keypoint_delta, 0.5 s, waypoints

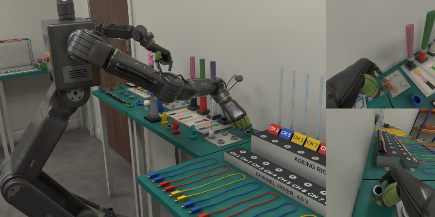R 314 570 1450, 49 87 8, 17 0 -99, 25, tips 15 19 124, 15 74 125, 6 44 74, -10 41 66, -21 39 59. L -13 408 1920, 9 98 -19, -91 0 -42, 21, tips 15 -21 125, 16 -71 126, 6 -43 75, -10 -40 66, -21 -39 60. Base. Camera 1352, -2 31 95, 100 6 0

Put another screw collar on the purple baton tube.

R500515500499501505500501496t500500500i500500500m500500500l500500501 L500500500t500500500i500500500m500500500r500500500l500500500 B500500500
